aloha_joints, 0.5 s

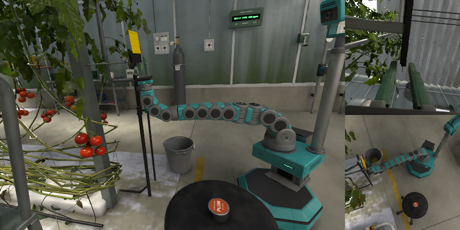R joints 39 28 -1 3 1 -30 82, 665 -484 1017, 5 -6 100, -70 71 8, 24. Torso joints 209. Camera 1045 448 1010, -49 -81 -32, -85 53 -6
[0.685, 0.481, -0.016, 0.051, 0.016, -0.525, 1.439, 0.30, 0.209]

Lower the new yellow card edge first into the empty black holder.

[0.701, 0.411, -0.016, 0.161, 0.032, -0.580, 1.464, 0.30, 0.209]
